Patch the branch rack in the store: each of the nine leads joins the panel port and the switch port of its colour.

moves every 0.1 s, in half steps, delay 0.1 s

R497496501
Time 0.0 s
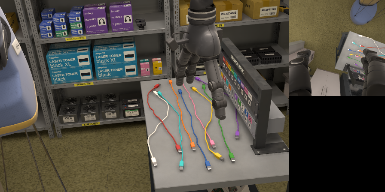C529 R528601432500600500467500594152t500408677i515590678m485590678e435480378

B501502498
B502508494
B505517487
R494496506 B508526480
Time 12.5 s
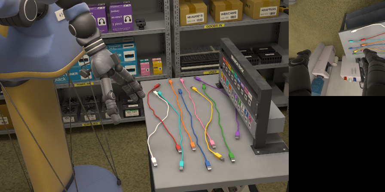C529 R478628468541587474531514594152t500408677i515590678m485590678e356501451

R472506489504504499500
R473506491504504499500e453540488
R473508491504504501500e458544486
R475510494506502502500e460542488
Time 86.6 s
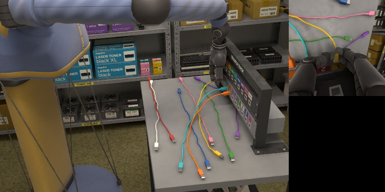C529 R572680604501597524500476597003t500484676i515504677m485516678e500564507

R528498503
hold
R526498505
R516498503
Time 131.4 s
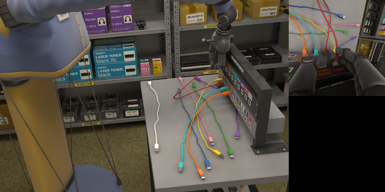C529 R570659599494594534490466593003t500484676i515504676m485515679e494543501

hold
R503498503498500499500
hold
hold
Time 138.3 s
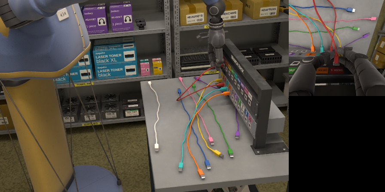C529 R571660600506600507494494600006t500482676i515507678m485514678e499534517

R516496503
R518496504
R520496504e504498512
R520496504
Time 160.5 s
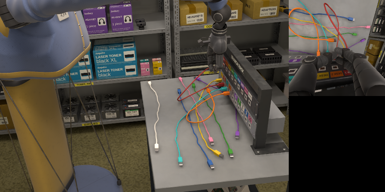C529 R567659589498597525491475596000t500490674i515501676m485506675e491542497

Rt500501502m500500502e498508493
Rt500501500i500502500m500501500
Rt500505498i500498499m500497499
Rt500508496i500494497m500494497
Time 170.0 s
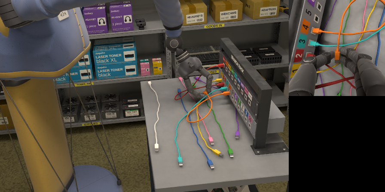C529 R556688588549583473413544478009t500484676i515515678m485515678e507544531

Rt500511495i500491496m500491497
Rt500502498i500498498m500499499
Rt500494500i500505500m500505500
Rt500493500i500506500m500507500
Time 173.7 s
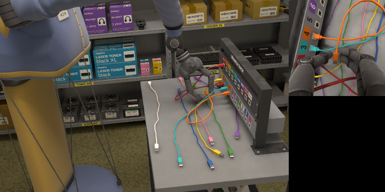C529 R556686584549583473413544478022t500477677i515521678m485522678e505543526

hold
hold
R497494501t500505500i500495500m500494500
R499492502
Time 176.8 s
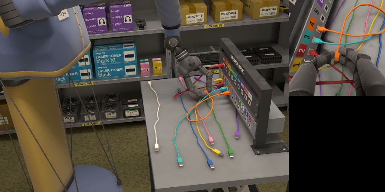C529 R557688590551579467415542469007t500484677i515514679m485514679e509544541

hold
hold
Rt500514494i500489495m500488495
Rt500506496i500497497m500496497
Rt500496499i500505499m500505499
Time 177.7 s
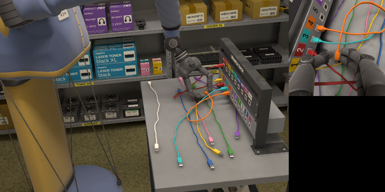C529 R557689590551579467415542469018t500479676i515521678m485519678e509544541

Rt500497501m500505501
hold
Rt500501500i500498500m500500501
Rt500505498i500496499m500497499
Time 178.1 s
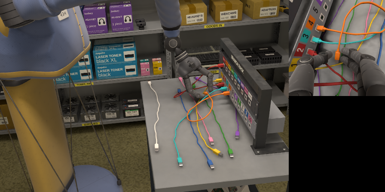C529 R557689590551579467415542469024t500476677i515522678m485523678e509544541

Rt500507497i500494498m500495498
R498498499504502501500t500505499i500496499m500496499
R497494497508500501500t500501500i500499500m500498500
R498490493512500502500t500497501i500502501m500501501
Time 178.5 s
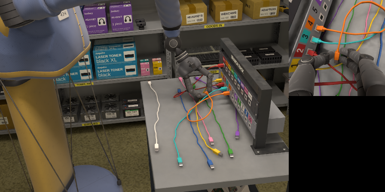C529 R557689589551580468415543471014t500482675i515517677m485518677e509544540

R499488491514500503500t500497501m500502501
R498490493512500502500i500502501
hold
Rt500499501
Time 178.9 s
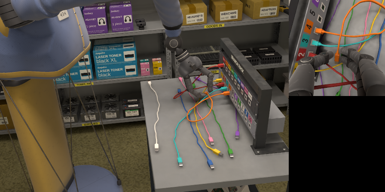C529 R557687588550583475414544474018t500479676i515519678m485520677e506543529

hold
hold
hold
hold
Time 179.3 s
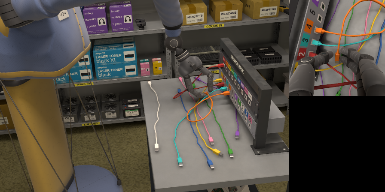C529 R557687588550583475414544474019t500478677i515519678m485520678e506543528

R498500499t500503499i500498499m500498500
R499500497t500507498i500495499m500496499
R499500497t500510497i500493498m500493498
Rt500509497i500493498m500493498
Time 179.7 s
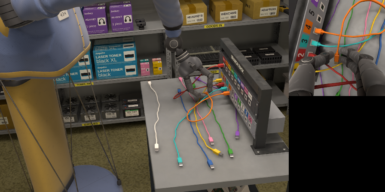C529 R557687587550583475414544474014t500481676i515518677m485518677e506543528

Rt500508497i500493498m500493498
Rm500493498
Rm500493498
Ri500494498
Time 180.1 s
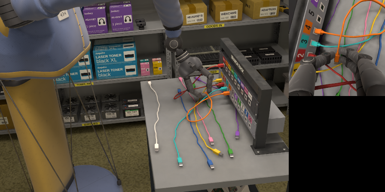C529 R557688587550583475414544474008t500485675i515514677m485516677e505543528

Rt500508497m500493498
hold
hold
hold
hold
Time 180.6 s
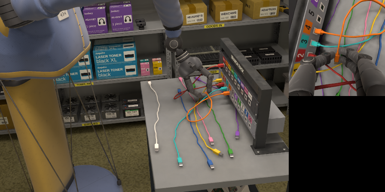C529 R557688587550583475414544474008t500485675i515514677m485516677e505543528

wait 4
R499492502
R499486502
R499476502
R497466503500502500500
R497454501501508503500
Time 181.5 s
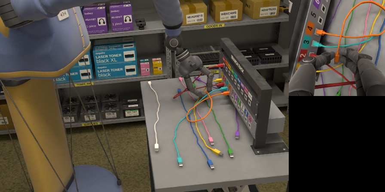C529 R557685587550583475414544474008t500485675i515514677m485516677e505542527

R498446499503516505500
R499440496505528510500e491464503
R499440496508540513500
R499440491511548516500e490464505
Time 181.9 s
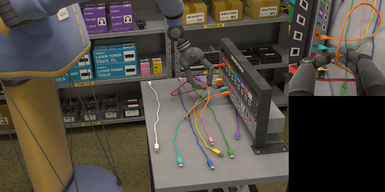C529 R557675586544585472410542485008t500485675i515514677m485516677e503535527

R496442486513552517500e485450508
R497442478514552515500e482454496
R494446473515550513500e479458487
R493448470516550514500e475458479
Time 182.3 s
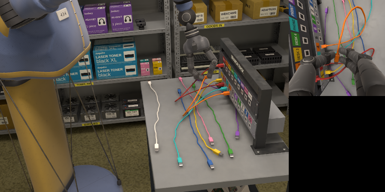C529 R556664583524592468407531521008t500485675i515514677m485516677e500525527

R493446477517550512500e477470469
R494450498520550511500e484494465
R499456523520548509500e490492486
R507468542519548506500e496490505
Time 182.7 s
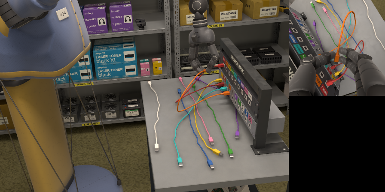C529 R554654578506597476419519556008t500485675i515514677m485516677e495518521

R516478547520548504500e506508502
R530498536520548503500e510538482
R540516518523546501500e511558466
R540528505523546499500
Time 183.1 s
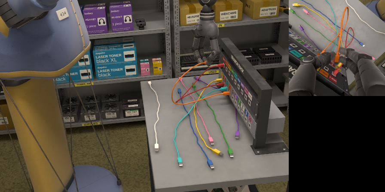C529 R557649587497599489443507582008t500485675i515514677m485516677e495519520

R534530501522546499500
R523528501518542496500
R514522503516536495500e494566443
R507514504512524496500e494556454
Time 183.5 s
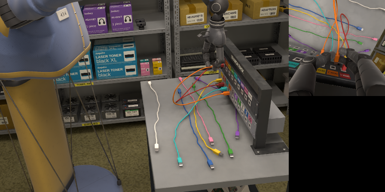C529 R565656587496600505473494596008t500485675i515514677m485516677e495532510

R504512501508514496500
R503506503503508497500
hold
R499498504
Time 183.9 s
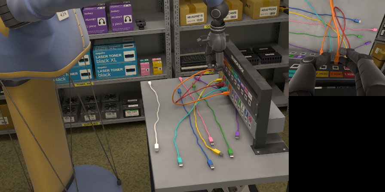C529 R567659588500599512485488598008t500485675i515514677m485516677e494539503

hold
hold
hold
R505500504503496491500
R511504504504494482500
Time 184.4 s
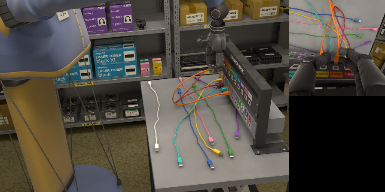C529 R567659588500599512485488598008t500485675i515514677m485516677e494539503

R512502502503496486500
R509498503502498494500
R509498505
R507498504498500499500
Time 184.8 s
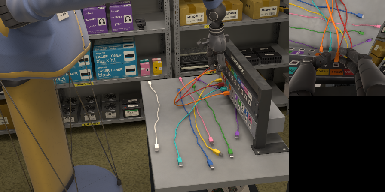C529 R569660588508599514481488597008t500485675i515514677m485516677e492540500

R506498502
R503496503496500499500
R503498503496500499500
R505498504496500501500
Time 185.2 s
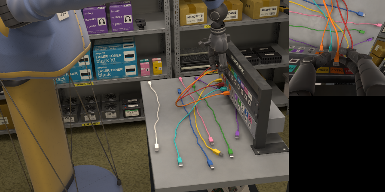C529 R571660588508599513481489598008t500485675i515514677m485516677e493540501

hold
R503498505498500499500m500492497
hold
hold
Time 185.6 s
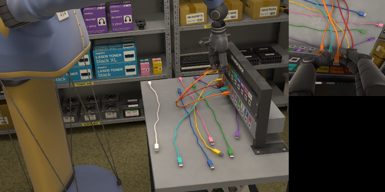C529 R571660588508599511481491598008t500485675i515514677m485516677e494540503

R503496503t500509497i500492497m500491497
R508496503t500511496i500491497m500490497
R511498504m500489496
R513498504t500511495i500490496
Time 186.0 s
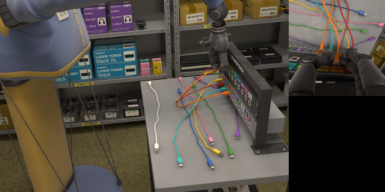C529 R572660588508599511481491598007t500485675i515514677m485516677e494540504

R515498505t500511495
R520496504
R521498505
R522496503
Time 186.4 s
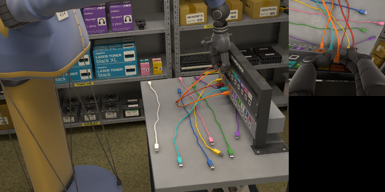C529 R574660588508599511481491598007t500486675i515514677m485516677e495540505

R522496503
R522496503
hold
R518496504
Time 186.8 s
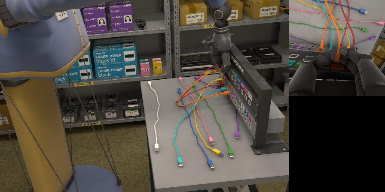C529 R574660588507599511481491598007t500486674i515515677m485517677e496541506

R509496503e498494499
R501496503
R495496503
R493496502
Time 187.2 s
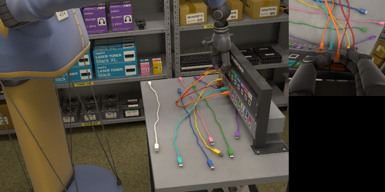C529 R574660588508599511481491598007t500486674i515515677m485516677e495540506

R493496502
hold
Rt500506498i500493498m500492498
Rt500508497i500492497m500491497
Rt500510496i500490496m500489496
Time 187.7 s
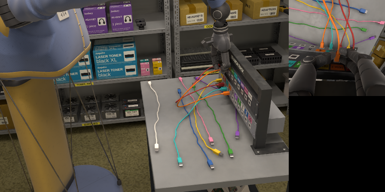C529 R574660588508599511481491598008t500486675i515515678m485517678e495539505

Rt500511496i500489496m500488496
hold
R497496501
Rt500512495i500489496
R497498503
hold
hold
R499498502
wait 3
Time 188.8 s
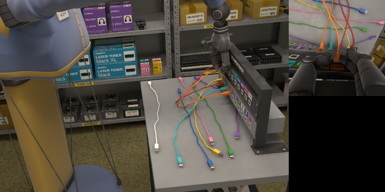C529 R574660588508599511481491598007t500486675i515515678m485516678e495539505

Rt500511495
Rt500505498i500494498m500493497
Rt500496500i500502499m500501499
Rt500491501i500507500m500505500
Rt500491501i500507500m500505500
Rm500505501
Rt500498501
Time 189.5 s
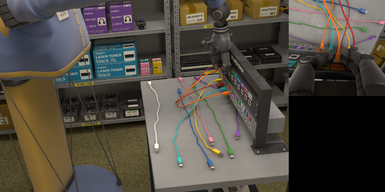C529 R574660588508599511481491598021t500477676i515521678m485520678e495539505

Rm500504500
R496494505m500504500
R492486504t500501500
R487474502
R478456501m500501501
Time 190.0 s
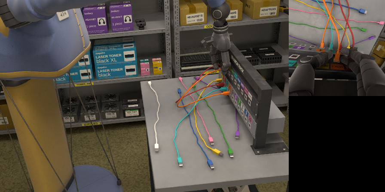C529 R574659588508599511481491598024t500476677i515522678m485523678e494539504

R472446490500502500500m500498500
R460450463499504502500
R457464435499510502500e458478444
R462478411497518501500i500499500
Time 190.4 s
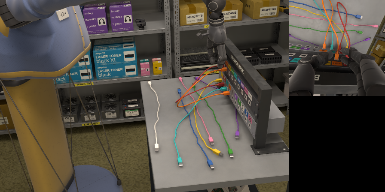C529 R568650585509599510483491598023t500477677i515522678m485523678e489534499

R471486397497524501500
R475492392497528503500
R479494392497530503500e451502439
R481494392497530503500e453500446
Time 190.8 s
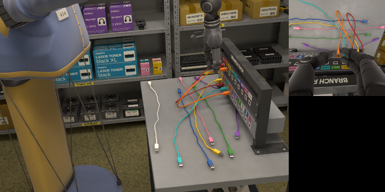C529 R561647564509599508498492600022t500477677i515522678m485522678e478532484

R481492392497528503500e451504445
R481494392497528503500e452508448
R482500391497530503500e453510451
R484506391497530503500e456514454
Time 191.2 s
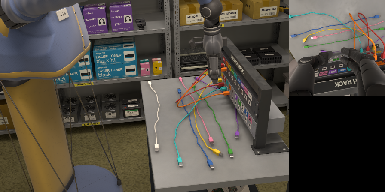C529 R557646541509600505519494598022t500477677i515521678m485522678e467532472

R485512394497530503500e460520457
R484526397497528503500e463526460
R485538400497528503500e468532464
R484552408497530503500e475538468
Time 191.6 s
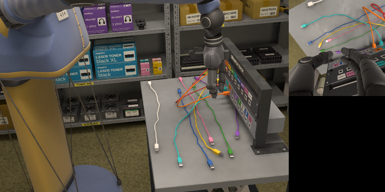C529 R554649518507600502540495592022t500477677i515521678m485522678e457535463

R488566418497530501500e482544473
R489582433497530501500
R492590449497528503500
R494590466497528503500
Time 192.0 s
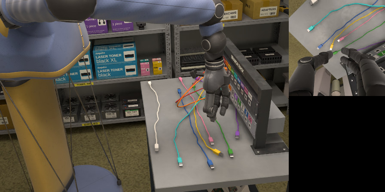C529 R551664500505600500559497581022t500477677i515521678m485522678e453544457

R496582480497528501500e516550501
R497568491498526499500e514542503
R497550497500522500500
R497534501500514500500
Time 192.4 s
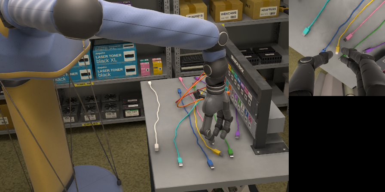C529 R550681494503600498574500568022t500477677i515521678m485522678e455553457

R497522501500508500500
R499512502
hold
hold
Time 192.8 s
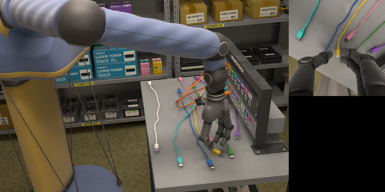C529 R550688494502600498578500562022t500477677i515521678m485522678e457558457

R497496503
hold
hold
hold
R499500504
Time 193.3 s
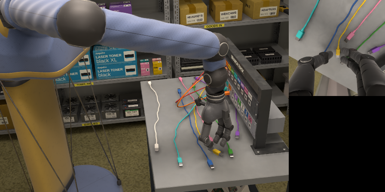C529 R550688494502600498578500562022t500477677i515521678m485522678e456558457

R499506504
R499508504
R498508506
R500508506498498499500
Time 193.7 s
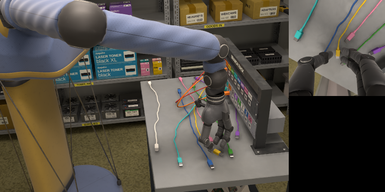C529 R550690494502600498578500562022t500477677i515521678m485522678e457559457

R500508506
R500508506
R498508506
R499508504500498500500
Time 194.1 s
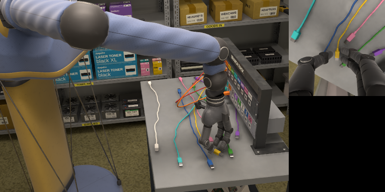C529 R550692495502600497578500563022t500477677i515521678m485522678e458560457

R499508504
R499508504
R497508501
R497504501
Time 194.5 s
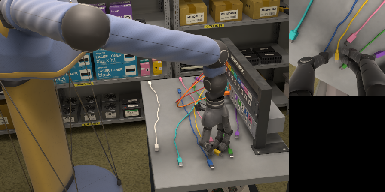C529 R550694495502600497577500564022t500477677i515521678m485522678e458561458

R499496502
hold
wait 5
R500496506
R501496509
